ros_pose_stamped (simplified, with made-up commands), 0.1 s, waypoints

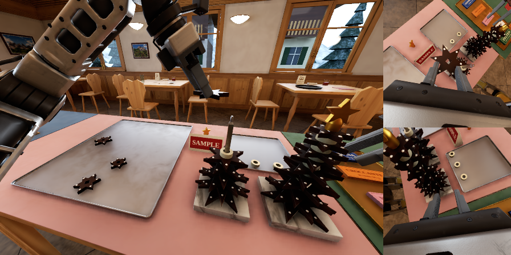R 425 -289 954, 12 63 -76, 98 -20 -1, 35. L 438 58 1075, 28 -46 -84, -86 -51 -1, 40. Base. Camera 130 19 1131, 87 19 -45, 21 -98 0
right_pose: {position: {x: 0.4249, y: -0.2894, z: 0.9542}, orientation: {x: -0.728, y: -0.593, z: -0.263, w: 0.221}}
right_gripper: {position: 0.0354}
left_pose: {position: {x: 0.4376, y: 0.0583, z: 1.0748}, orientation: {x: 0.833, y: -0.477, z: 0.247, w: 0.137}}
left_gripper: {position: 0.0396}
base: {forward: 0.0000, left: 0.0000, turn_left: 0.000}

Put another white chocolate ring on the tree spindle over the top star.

right_pose: {position: {x: 0.4834, y: -0.2729, z: 0.9081}, orientation: {x: -0.696, y: -0.631, z: -0.253, w: 0.229}}
right_gripper: {position: 0.0349}
left_pose: {position: {x: 0.3991, y: 0.0283, z: 1.0745}, orientation: {x: 0.838, y: -0.466, z: 0.249, w: 0.136}}
left_gripper: {position: 0.0297}
base: {forward: -0.0001, left: 0.0001, turn_left: 0.000}
